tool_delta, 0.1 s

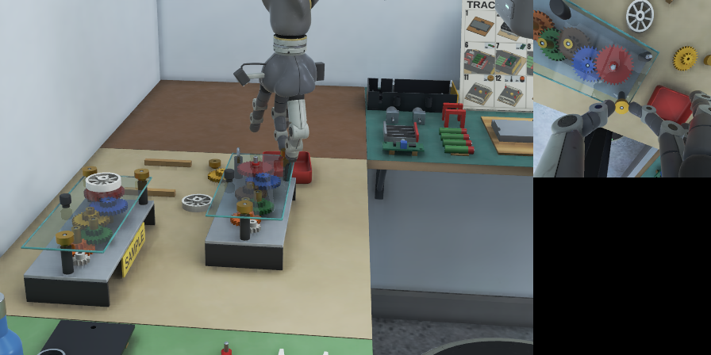R 42 488 1373, 0 100 0, -30 0 95, 21, tips 0 -24 176, 30 113 166, 0 21 178, -30 113 166. Base. Camera 603, 0 37 93, 100 -1 0

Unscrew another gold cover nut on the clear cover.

R500501499500500444485t500504498i500495503m500496499r500496503 B500500500
